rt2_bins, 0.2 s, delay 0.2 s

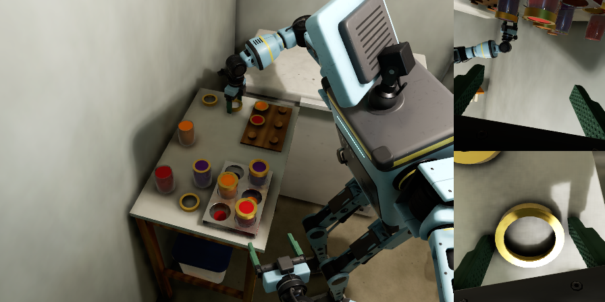R 341 -575 13, 0 -1 -100, -67 -74 1, 86. L 443 198 194, 2 -98 -20, 100 2 0, 100. Base. Camera 666 602 1054, -16 -65 -74, -97 23 1

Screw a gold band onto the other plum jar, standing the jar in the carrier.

0 128 128 128 128 128 127 121 128 128 128 128 128 128 24 128 128 128
